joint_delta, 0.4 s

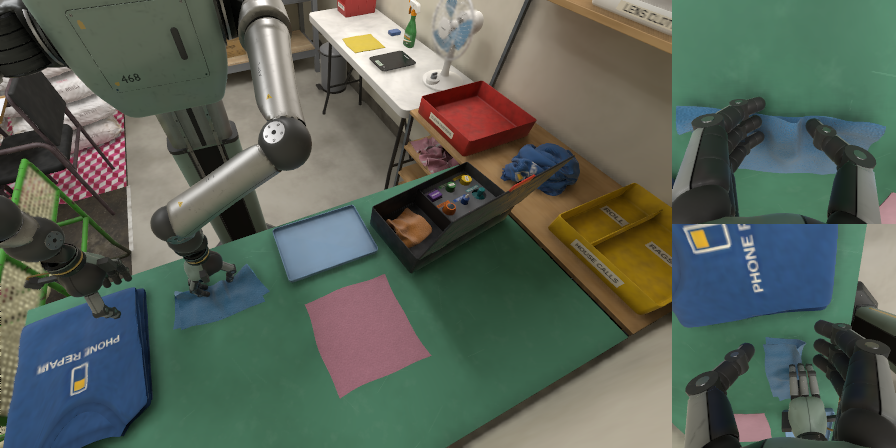R joints 90 53 -111 120 -72 -11 -25, 420 -255 158, 1 0 -100, -100 0 -1, 69, tips 0 -44 145, 23 42 147, 0 43 147, -23 43 147. L joints 72 -1 -114 86 -64 -17 87, 386 -63 19, 1 -1 -100, 0 100 -1, 51, tips 0 35 145, 23 -30 147, 0 -34 147, -23 -31 147. Torso joints 835. Base. Camera 863 121 820, -55 21 -81, 36 93 0

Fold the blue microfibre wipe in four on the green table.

R500500500500500501500501t500500500m500501500r500501500 L499500499498500500499474t500490500i500507500m500510500r500508500 B500500500
